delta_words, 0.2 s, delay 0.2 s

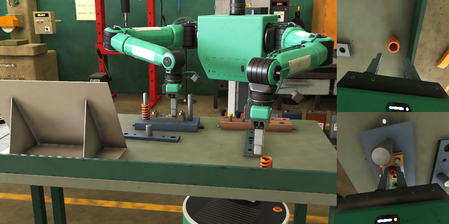R 18 410 1472, 0 100 -1, -17 -1 -98, 17. L 246 375 982, -1 100 0, -31 0 -95, 55. Base. Camera 474, 0 27 96, 100 2 0

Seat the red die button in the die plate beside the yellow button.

R down 8 close 16 B500500500
